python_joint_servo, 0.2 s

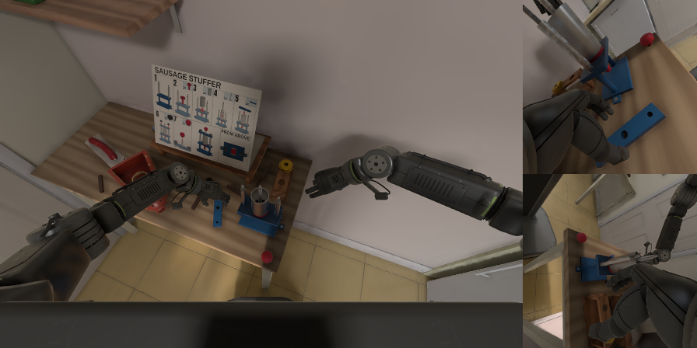R joints 46 57 -75 102 90 -45 -85, 450 -182 193, 37 2 -93, -31 95 -10, 60, tips 13 3 104, 20 75 106, 5 76 105, -9 34 55, -18 33 50. L joints 36 31 -64 58 96 -51 -85, 472 163 47, -1 0 -100, -7 100 1, 52, tips 12 -7 105, 20 -71 105, 5 -71 105, -9 -34 55, -18 -33 50. Torso joints 933. Base. Head 0 57. Camera 124 0 790, 54 0 -84, 0 -100 0
right.servo_j([0.808, 0.998, -1.304, 1.783, 1.574, -0.786, -1.484])
right.gripper.move(0.060)
right.move_thumb(0.013, 0.003, 0.104)
right.move_index(0.020, 0.075, 0.106)
right.move_middle(0.005, 0.076, 0.105)
right.move_ring(-0.009, 0.034, 0.055)
right.move_little(-0.018, 0.033, 0.050)
left.servo_j([0.627, 0.544, -1.123, 1.016, 1.676, -0.884, -1.481])
left.gripper.move(0.052)
left.move_thumb(0.012, -0.007, 0.105)
left.move_index(0.020, -0.071, 0.105)
left.move_middle(0.005, -0.071, 0.105)
left.move_ring(-0.009, -0.034, 0.055)
left.move_little(-0.018, -0.033, 0.050)
torso.move(0.933)
base.move(0.000, 0.000, 0.000)
head.move(0.001, 0.999)

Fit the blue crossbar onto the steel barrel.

right.move_thumb(0.013, 0.003, 0.105)
right.move_middle(0.005, 0.077, 0.105)
right.move_ring(-0.009, 0.034, 0.054)
left.servo_j([0.625, 0.515, -1.116, 0.961, 1.687, -0.885, -1.520])
left.gripper.move(0.043)
left.move_thumb(0.012, -0.011, 0.105)
left.move_index(0.020, -0.065, 0.105)
left.move_middle(0.006, -0.066, 0.105)
